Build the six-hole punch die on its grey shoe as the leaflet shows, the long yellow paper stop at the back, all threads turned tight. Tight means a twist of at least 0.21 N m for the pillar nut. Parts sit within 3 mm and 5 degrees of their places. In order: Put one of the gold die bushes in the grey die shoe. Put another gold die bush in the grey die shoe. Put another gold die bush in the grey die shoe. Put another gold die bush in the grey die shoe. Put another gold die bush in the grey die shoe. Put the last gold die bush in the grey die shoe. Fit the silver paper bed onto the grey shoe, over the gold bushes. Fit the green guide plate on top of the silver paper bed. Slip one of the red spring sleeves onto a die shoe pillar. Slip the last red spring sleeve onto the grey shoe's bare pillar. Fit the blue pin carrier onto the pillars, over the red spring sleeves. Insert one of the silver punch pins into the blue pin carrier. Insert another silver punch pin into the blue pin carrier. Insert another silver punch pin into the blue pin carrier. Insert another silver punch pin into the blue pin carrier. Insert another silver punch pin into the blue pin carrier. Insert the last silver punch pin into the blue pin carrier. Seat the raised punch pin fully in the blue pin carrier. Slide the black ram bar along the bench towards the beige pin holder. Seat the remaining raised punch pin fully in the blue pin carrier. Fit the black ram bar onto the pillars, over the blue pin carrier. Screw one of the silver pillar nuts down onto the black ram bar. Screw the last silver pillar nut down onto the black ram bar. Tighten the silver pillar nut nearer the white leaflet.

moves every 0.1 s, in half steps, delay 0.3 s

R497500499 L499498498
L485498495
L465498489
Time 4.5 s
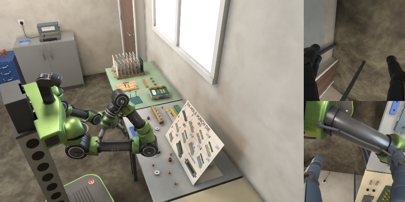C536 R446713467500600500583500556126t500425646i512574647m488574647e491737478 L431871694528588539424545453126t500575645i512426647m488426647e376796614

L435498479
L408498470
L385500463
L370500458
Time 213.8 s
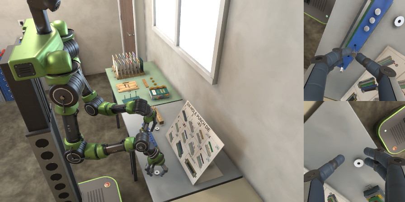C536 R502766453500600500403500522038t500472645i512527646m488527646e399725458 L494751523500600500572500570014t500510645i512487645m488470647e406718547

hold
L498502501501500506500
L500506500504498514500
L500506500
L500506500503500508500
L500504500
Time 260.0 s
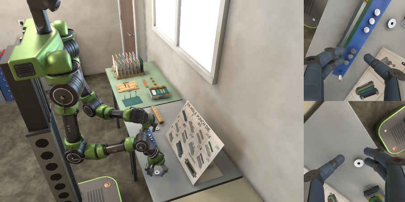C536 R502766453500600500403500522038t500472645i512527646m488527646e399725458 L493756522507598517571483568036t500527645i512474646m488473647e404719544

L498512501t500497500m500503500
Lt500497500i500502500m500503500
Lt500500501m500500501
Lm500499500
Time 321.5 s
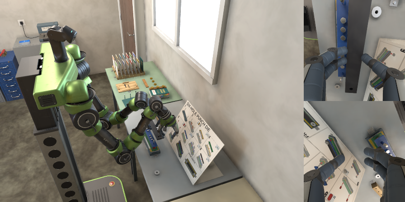C536 R520743502500600500402500522038t500472645i512527647m488527647e452752478 L498750533500600501595500532027t500522645i512479647m488479646e421751550

L469506491
L482506494
L492506498
L497506499
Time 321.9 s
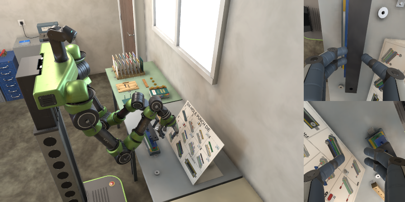C536 R520743502500600501402500522038t500472645i512527647m488527647e452752478 L492751531500600501595500532027t500522645i512479647m488479646e417753550

L497506499
L498508501
L497506502
L497504502
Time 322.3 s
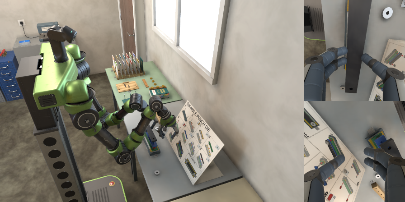C536 R520743502500600500402500522038t500472645i512527647m488527647e452752478 L491752530500600501595500532027t500522645i512479647m488479646e415754551

L497502502
hold
L497500502
hold
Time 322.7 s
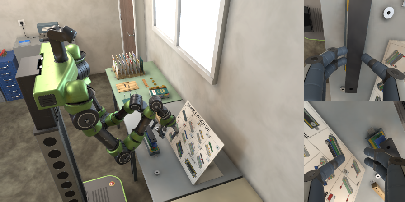C536 R520743502500600501402500522038t500472645i512527647m488527647e452752478 L491753530500600500595500532027t500522645i512479647m488479646e414754551

hold
L497500502
L497504499
L496508498
L496512498
L494512499
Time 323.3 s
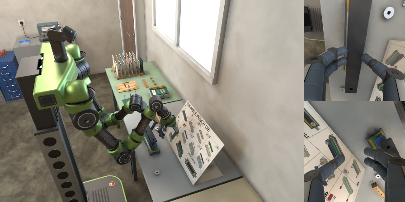C536 R520743502500600501402500522038t500472645i512527647m488527647e452752478 L490754530500600500595500532027t500522645i512479647m488479646e414754551

L494510499
L497506499
hold
L500502500
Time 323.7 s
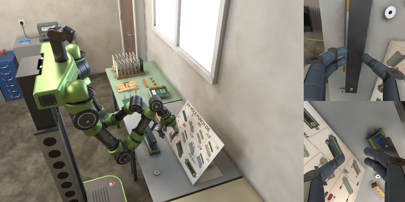C536 R520743502500600500402500522038t500472645i512527647m488527647e452752478 L490756530500600501595500532027t500523645i512479646m488479646e413754552

hold
L502502499
L500502500
hold
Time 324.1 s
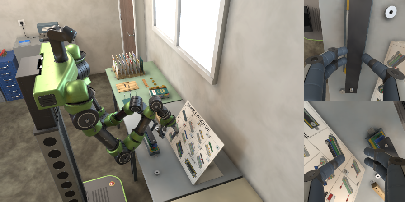C536 R520743502500600501402500522038t500472645i512527647m488527647e452752478 L490756530500600501595500532026t500523645i512479646m488479646e412755552

L496500500
L494498499500500500500
hold
L494498499
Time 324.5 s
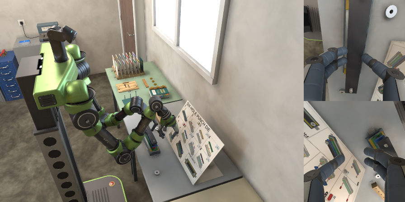C536 R520743502500600500402500522038t500472645i512527647m488527647e452752478 L491757530500600501595500532026t500523645i512479647m488479646e412755552

L496500500
L498500501
L498502501
L497504499
L497504499
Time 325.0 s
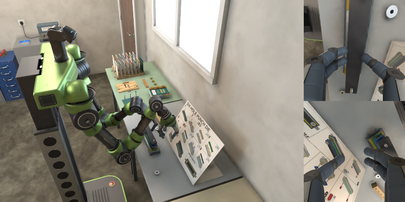C536 R520743502500600500402500522038t500472645i512527647m488527647e452752478 L491757530500600501595500532026t500523645i512479647m488479646e412755552

L497504499
hold
hold
hold
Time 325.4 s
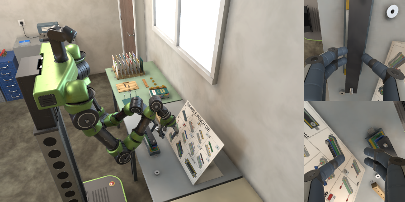C536 R520743502500600500402500522038t500472645i512527647m488527647e452752478 L491758530500600501595500532026t500523645i512479647m488479646e411755552

L497500502t500489497i500509497m500509497
Lt500497499i500503499m500503499
Lt500501500i500499500m500499500
L498498501t500502500i500498500m500498500
L498484501t500503500i500496500m500496500
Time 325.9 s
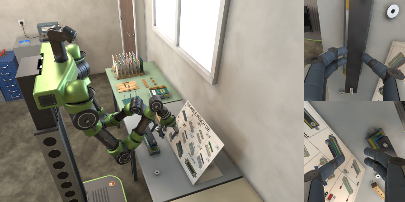C536 R520743502500600500402500522038t500472645i512527647m488527647e452752478 L491759530500600501595500532027t500523645i512479647m488479646e411755552

L498468504500498500500t500504500i500494500m500495500
L492458517500494500500t500506500i500493500m500494500
L486456535500488500500t500504500m500495500
L477462566500480500500
